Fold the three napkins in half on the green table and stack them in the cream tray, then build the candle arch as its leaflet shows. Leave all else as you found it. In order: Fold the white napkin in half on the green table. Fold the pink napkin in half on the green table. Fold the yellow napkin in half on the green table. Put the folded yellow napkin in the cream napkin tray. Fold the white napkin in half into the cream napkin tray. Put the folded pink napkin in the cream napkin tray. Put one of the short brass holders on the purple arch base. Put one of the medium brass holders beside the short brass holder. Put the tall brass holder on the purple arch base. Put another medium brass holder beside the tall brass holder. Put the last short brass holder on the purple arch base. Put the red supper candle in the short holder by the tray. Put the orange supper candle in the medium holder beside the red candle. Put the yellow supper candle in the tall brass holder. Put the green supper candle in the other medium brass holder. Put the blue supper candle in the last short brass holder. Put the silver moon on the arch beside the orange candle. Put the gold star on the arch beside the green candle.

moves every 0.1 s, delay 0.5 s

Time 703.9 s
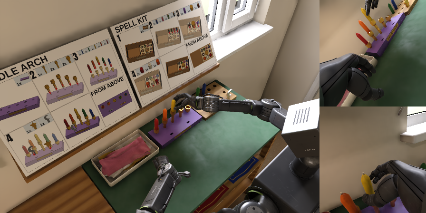C546 R524732477420560497495498600033t513517604i520562605m505562605r492534555l482533550e634725460 L509757401496599516523517404038t513486605i518436605m503436605r490435602l477433592e495692303

R525503509499508497500t500504500i500498500m500498500l500499500
R526505511499510497500t500498500i500501500m500500501e514498502
R526505513499510497500
R526505516499511497500i500501500l500501500
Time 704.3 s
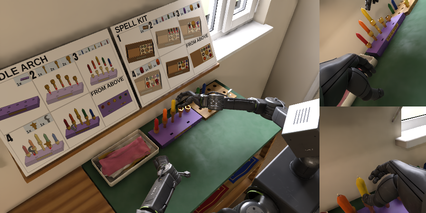C546 R529729477420560498495498600033t513517604i520562605m505562605r492534555l482533550e637724461 L509757401496599516523517404038t513486605i518436605m503436605r490435602l477433592e495692303

R525506519499512496500
R525507522499513496500m500500499
R525508524499513496500e510494503
R526509525499513497500e512484506
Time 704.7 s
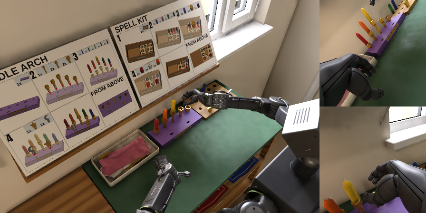C546 R537730480422563504505499600029t513519604i520561605m505561605r492534555l482532550e643724462 L509757401496599516523517404038t513486605i518436605m503436605r490435602l477433592e495692303

R526508526499514497500e513471510
R527508526499514497500e513463511
R526508527499515496500e509461510
R525509527499515496500e504461508
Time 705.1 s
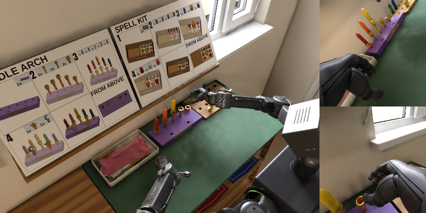C546 R546732487426566514518500598031t513517604i520561605m505561605r492534555l482533550e647723462 L509757401496599516523517404038t513486605i518436605m503436605r490435602l477433592e495692303

R521509527499516497500e497464506
R517508526499516498500e490464505
R513508525499516499500e486469503
R510507523500516499500e481472502
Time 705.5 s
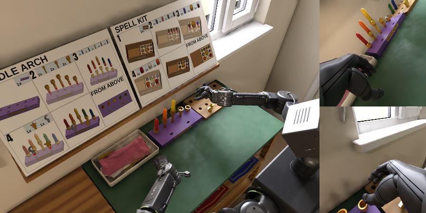C546 R554735496431569524533500594031t513517604i520561605m505561605r492534555l482533550e652713466 L509757401496599516523517404038t513486605i518436605m503436605r490435602l477433592e495692303

R509507522500516499500e479478501
R508507521500516499500e478481499
R506507520499515499500e476485498
R504508517500514499500e475486497
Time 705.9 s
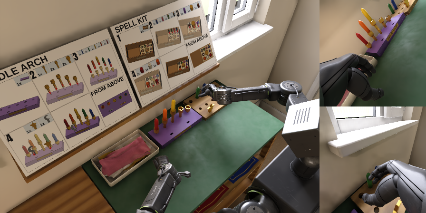C546 R561739506439571535550500587031t513517604i520561605m505561605r492534555l482533550e650701467 L509757401496599516523517404038t513486605i518436605m503436605r490435602l477433592e495693303

R501511514500513499500t500504500i500498500m500498500e473490496
R498511511500512500500t500501500i500499500m500499500e471495496
R496512510500512500500t500503500i500498500m500499500e468499495
R495512508500511500500t500499500i501500500e468501494
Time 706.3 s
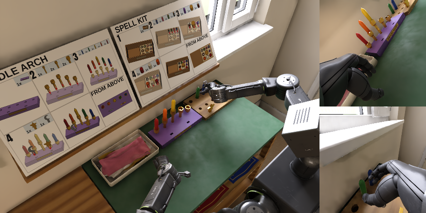C546 R563741513446571544563500578031t513517604i520561605m505561605r492534555l482533550e645696467 L509757401496599516523517404038t513486605i518436605m503436605r490435602l477433592e495692303

R496509505500508500500i500501500e476503495
Ri500501500e486502497
hold
hold
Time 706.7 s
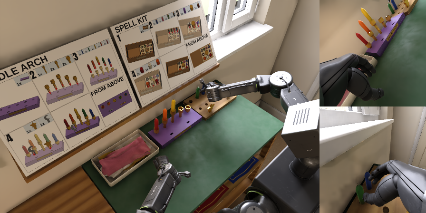C546 R564745519454572552574500567028t513519604i520560605m505560605r492534555l482533550e637692467 L509757401496599516523517404038t513486605i518436605m503436605r490435602l477433592e495692303

hold
hold
R500502500
R499503502
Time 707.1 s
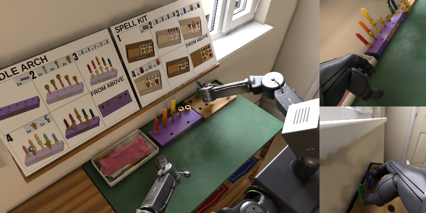C546 R562748521459572556581500559029t513519604i520560605m505560605r492534555l482533550e630692465 L509757401496599516523517404038t513486605i518436605m503436605r490435602l477433592e495692303

R498504503
R498505503
R498505503i500499500
R498505503
R498504503
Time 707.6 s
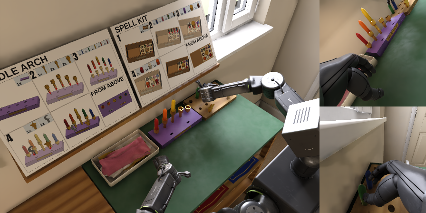C546 R562748521459572556581500559029t513519604i520561605m505560605r492534555l482533550e629692465 L509757401496599516523517404038t513486605i518436605m503436605r490435602l477433592e495692303

R498505503
R497505504
R497505503t500499500m500501500
R497504504t500504500i500498500m500498500
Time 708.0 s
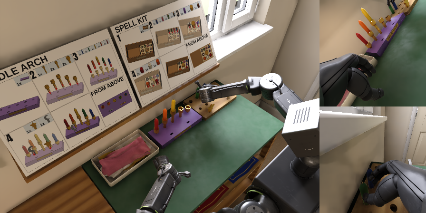C546 R561750523459572556581500559028t513519604i520560605m505560605r492534555l482533550e627694464 L509757401496599516523517404038t513486605i518436605m503436605r490435602l477433592e495692303

R498504503t500501500i499500500m500500501
Rt500504500i500498500m500498500
Rt500499500i500501500m500501500
R501500500
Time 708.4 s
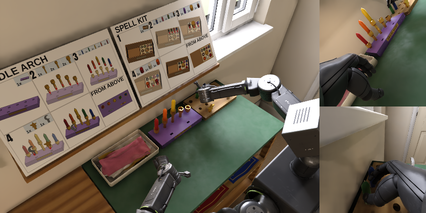C546 R560752524459572556581500559028t513519604i520560605m505560605r492534555l482533550e625695464 L509757401496599516523517404038t513486605i518436605m503436605r490435602l477433592e495692303

Rm500501500
hold
hold
Rt500501500i500499500m500499500
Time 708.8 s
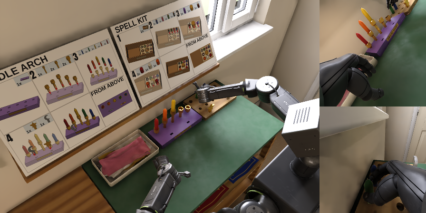C546 R559753525459572556581500559025t513521604i520559605m505559605r492534555l482533550e624696464 L509757401496599516523517404038t513486605i518436605m503436605r490435602l477433592e495692303

Rt500506499i500497499m500497499r500500499l501500499
Rt500501500i500499500m500499500r500500501l501500500
Rt500505499i500497499m500497499r500500499
Rt500499501i500500501m500499501r500500501
Rt500500501i500500501m500499500
Rt500505499i500497499m500497499r500500499l500500499
Rt500501500i500498500m500499500r499500500l500499500
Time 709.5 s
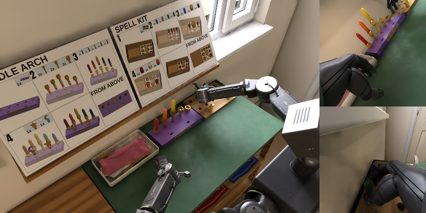C546 R559754525459572556581500559023t513522604i520558605m505558605r492534555l482533549e624697463 L509757401496599516523517404038t513486605i518436605m503436605r490435602l477433592e495692303

Rt500505499i500497499m500497500r500500499l500500499
Rt501509498i499495499m500496499r500500498l500500498
Rt501513496i499493498m500494498
Rr500500498l501500498
Ri499493498m500494498r500500498l501500498
Rr500500498
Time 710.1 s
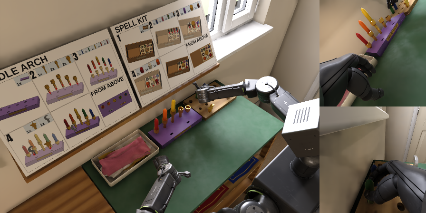C546 R559754525459572556581500559018t513525604i520556605m505555605r491534555l482533550e624697463 L509757401496599516523517404038t513486605i518436605m503436605r490435602l477433592e495692303

Rr500500498l500500498
Rr500500498l500500498
hold
Rr500501498l500501498
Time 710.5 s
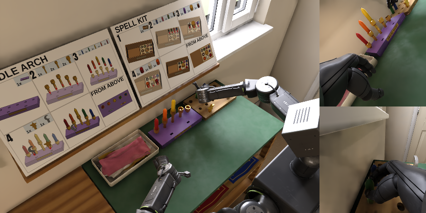C546 R559754525459572556581500559014t513527603i520555605m505554604r492534552l483533547e624697463 L509757401496599516523517404038t513486605i518436605m503436605r490435602l477433592e495692303

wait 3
Rr499501499l500501500
hold
hold
R501495499
R501492499
R501489499
R501488500
R501488500
R502487499
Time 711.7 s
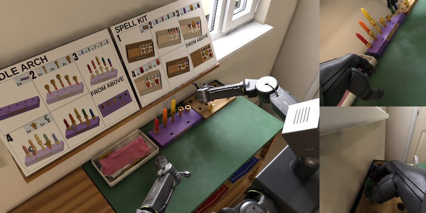C546 R559754525459572556581500559014t513527604i520554605m506554604r491535548l482535543e624697463 L509757401496599516523517404038t513486605i518436605m503436605r490435602l477433592e495692303

R506487493500496500500e510488503
R511486486500493500500
R513486480499490500500
R513486478499489501500
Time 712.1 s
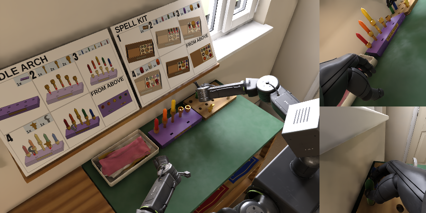C546 R559750525459572556581500559014t513527604i520554605m506554604r491535548l482535543e625695464 L509757401496599516523517404038t513486605i518436605m503436605r490435602l477433592e495692303

R508486477499487500500
R503485477500486500500
R497485477500485500500
R494484476500484500500
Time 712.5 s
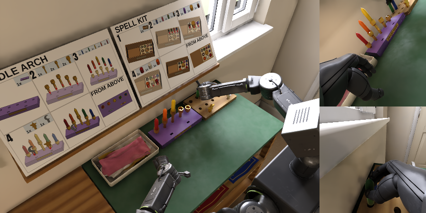C546 R561746523457572554578500563014t513527604i520554605m506554604r491535548l482535543e631690465 L509757401496599516523517404038t513486605i518436605m503436605r490435602l477433592e495692303

R491484475500483500500e515489500
R490483475500482500500e512487499
R487484475500481500500
R483485476499481500500
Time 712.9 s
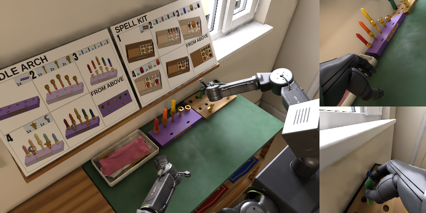C546 R563742516450572548569500572014t513527604i520554605m506554604r491535548l482535543e638687466 L509757401496599516523517404038t513486605i518436605m503436605r490435602l477433592e495692303

R479486476499481500500
R477488478499481500500
R476489479500482499500
R476490480500482499500e492493498
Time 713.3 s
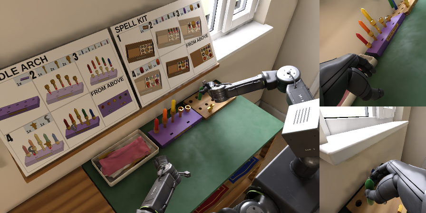C546 R560737508442572538555500584014t513527604i520554605m506554604r491535548l482535543e644684466 L509757401496599516523517404038t513486605i518436605m503436605r490435602l477433592e495692303

R475491480500484500500
R474493481501486500500
R474495483501488501500
R474497485502489501500
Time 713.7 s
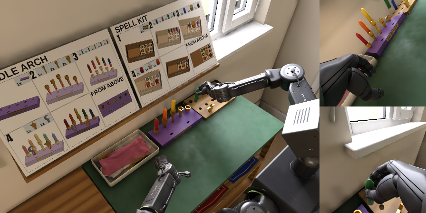C546 R553732499435572524535500594014t513527604i520554605m506554604r491535548l482535543e646681466 L509757401496599516523517404038t513486605i518436605m503436605r490435602l477433592e495692303

R474498486502490501500
R477499487502491501500e483501498
R484499491e487499498
hold
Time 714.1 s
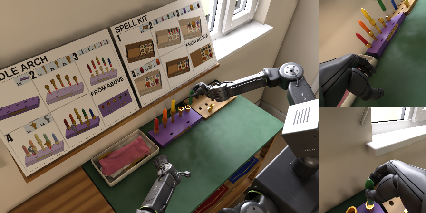C546 R544730492433573512517500599014t513527604i520554605m506554604r491535548l482535543e643679466 L509757401496599516523517404038t513486605i518436605m503436605r490435602l477433592e495692303

hold
R501499499
hold
hold
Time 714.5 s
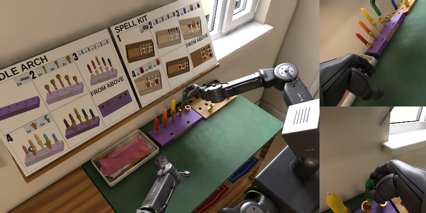C546 R534729487431572505504498600014t513527604i520554605m506554604r491535548l482535543e636680465 L509757401496599516523517404038t513486605i518436605m503436605r490435602l477433592e495692303

hold
hold
R501500500
R501501500499500499500
R500502500499500498500
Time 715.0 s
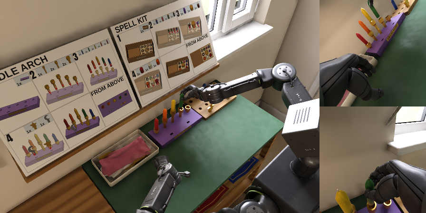C546 R533729486431572504503497600014t513527604i520554605m506554604r491535548l482535543e636679465 L509757401496599516523517404038t513486605i518436605m503436605r490435602l477433592e495692303

R500502499498500497500
R500502499
R501503499499500497500
R501503499499500498500
R501504499
R501504500
R501504500
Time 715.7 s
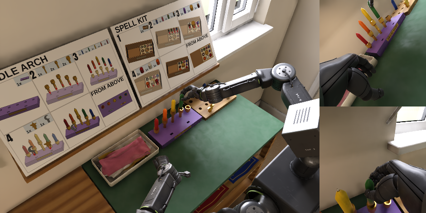C546 R533730486432573503503499600014t513527604i520554605m506554604r491535548l482535543e635679465 L509757401496599516523517404038t513486605i518436605m503436605r490435602l477433592e495692303

R501504500
R501504499
R501504499
R501504500
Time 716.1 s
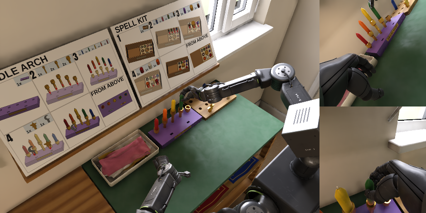C546 R532731486434575502503500600014t513527604i520554605m506554604r491535548l482535543e634680464 L509757401496599516523517404038t513486605i518436605m503436605r490435602l477433592e495692303

R501504500
R502504500
R502504499
R502504499
